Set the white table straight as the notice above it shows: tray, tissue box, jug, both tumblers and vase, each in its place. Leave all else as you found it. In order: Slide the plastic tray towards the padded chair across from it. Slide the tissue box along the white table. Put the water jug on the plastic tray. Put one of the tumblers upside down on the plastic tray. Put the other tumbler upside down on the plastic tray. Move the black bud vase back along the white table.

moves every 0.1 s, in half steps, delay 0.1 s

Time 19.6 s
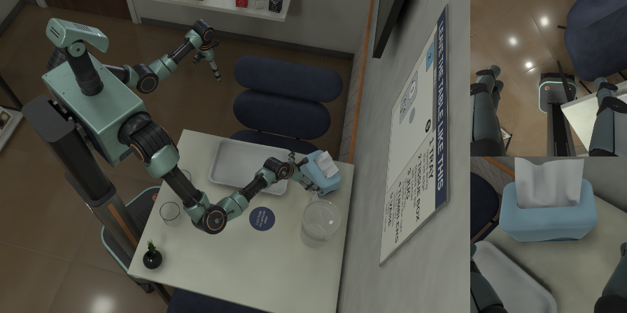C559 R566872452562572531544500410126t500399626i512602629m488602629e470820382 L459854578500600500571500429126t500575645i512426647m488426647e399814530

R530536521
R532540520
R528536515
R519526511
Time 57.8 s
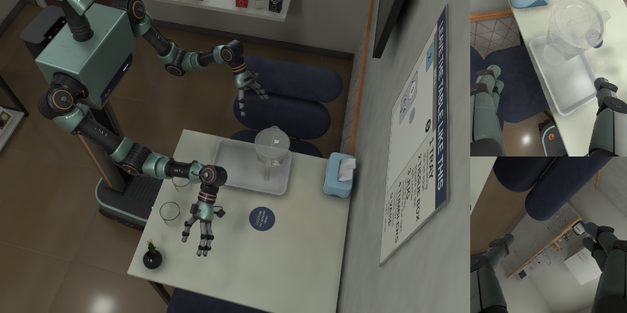C559 R456824359470551420558443442098t500442646i512557647m488557647e404815435 L511836511536578449437480425126t500575645i512426647m488426647e428833571

B502509466
B501507474
B501505482
B501502490
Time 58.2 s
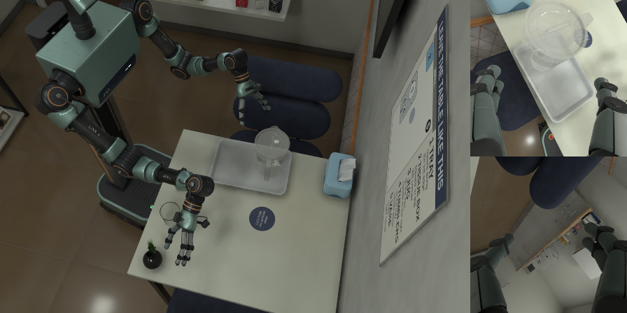C559 R443824353463552423552443437098t500442646i512557647m488557647e397815434 L512836500531578445430480431126t500575645i512426647m488426647e435833566

hold
hold
hold
hold
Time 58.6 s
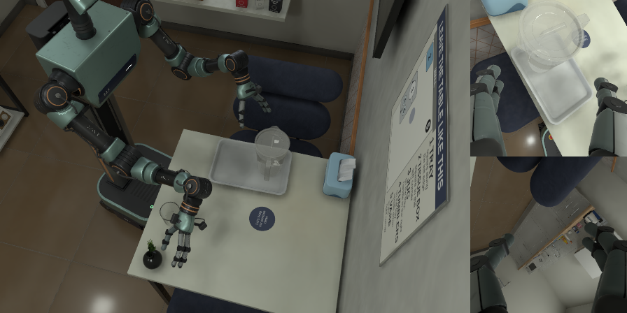C559 R441824352462552423552443436098t500442646i512557647m488557647e395815434 L512836498530578445429480432126t500575645i512426647m488426647e436833565

R497510508504500494500
R496528515508500485500
R493552526514500473500
R488572539521498461500
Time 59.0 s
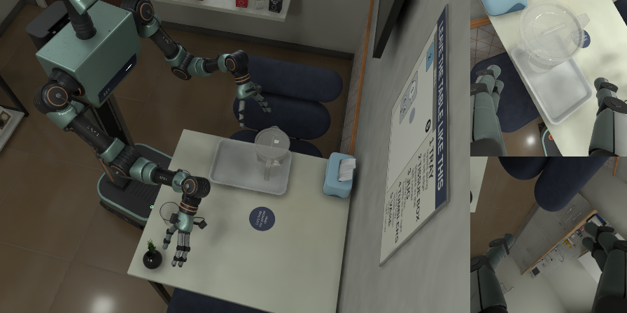C559 R441828354466557425548442434098t500442646i512557647m488557647e394816434 L512836498530578445429480432126t500575645i512426647m488426647e436833565

R484586554528498448500
R483586566533498439500
R480578577535498434500
R476564583535496434500
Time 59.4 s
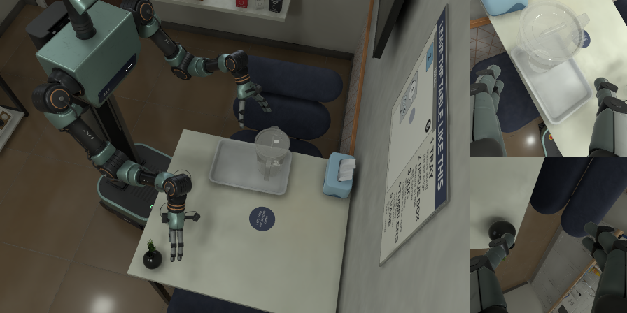C559 R439847367493579439526442422098t500442646i512557647m488557647e380828437 L512836498530578445429479432126t500575645i512426647m488426647e436833565

R470546593538498437500
R462534601542498440500
R455528609549502445500
R450524607552504457500
